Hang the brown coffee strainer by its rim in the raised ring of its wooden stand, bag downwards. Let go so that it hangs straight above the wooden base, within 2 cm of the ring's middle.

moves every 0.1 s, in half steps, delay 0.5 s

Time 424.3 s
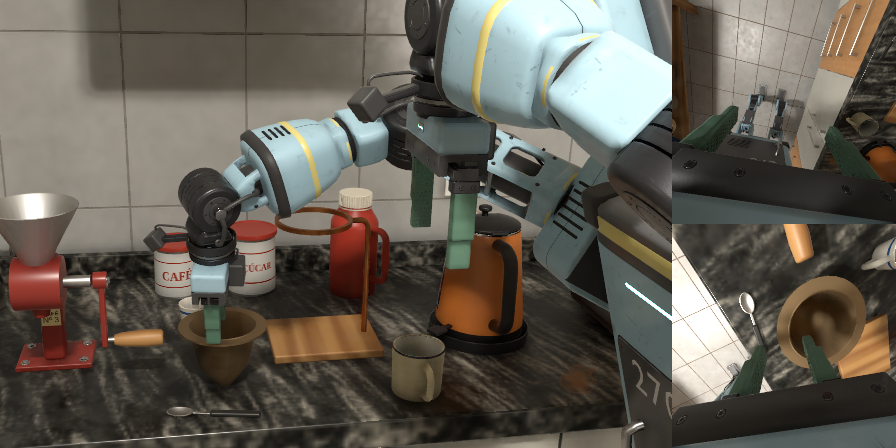C518 R456633529500598522498478598046e526556542 L526565441501600500481500598110e558527374

hold
hold
R498500499499500502460
hold
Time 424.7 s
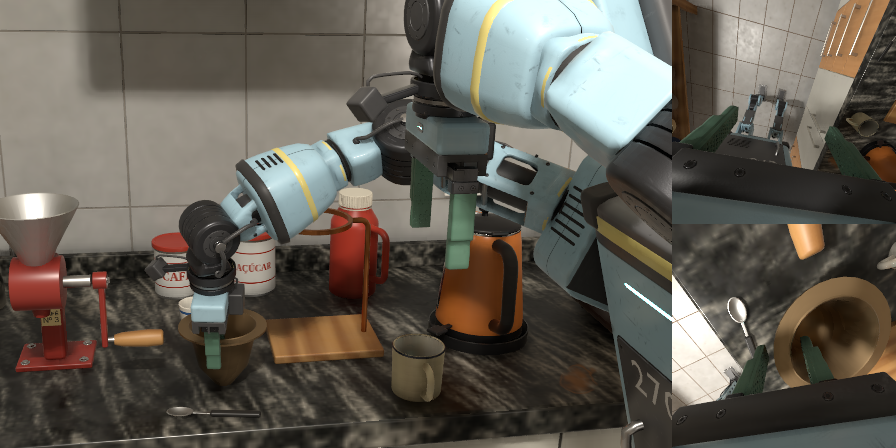C518 R456645532500597522498478597041e524562542 L526565441501600500481500598110e558527374

R500498500
hold
hold
hold
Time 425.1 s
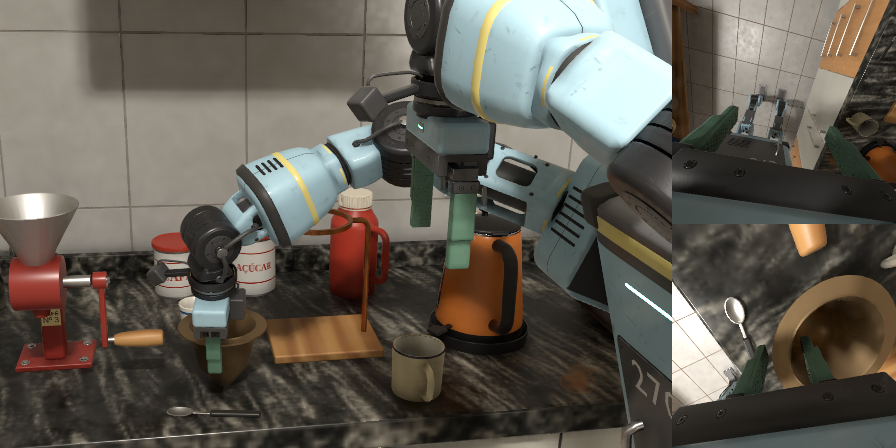C518 R456646532499597522498478597040e524563542 L526565441501600500481500598110e558527374

R500486500
R500468500
R500448500
R502432501501502498500e509478505
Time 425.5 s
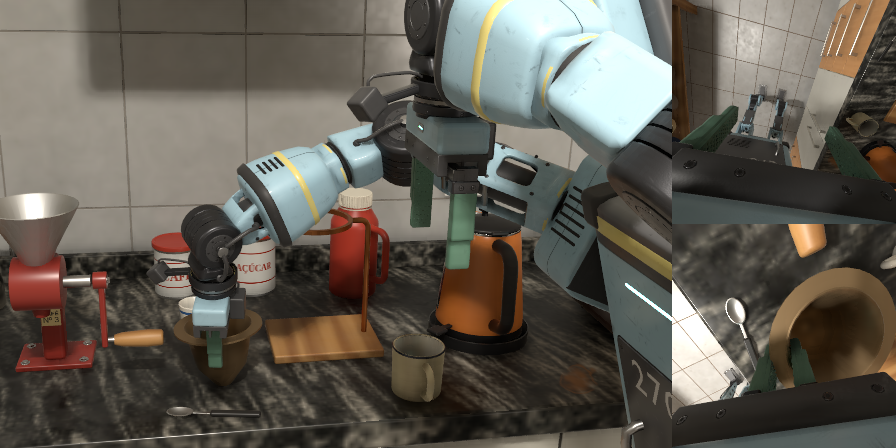C518 R456646532499598522498478598017e524562542 L526565441501600500481500598110e558527374

R500416503500504497500
R502406507500506497500
R502396507500506500500
R507398508e515474507
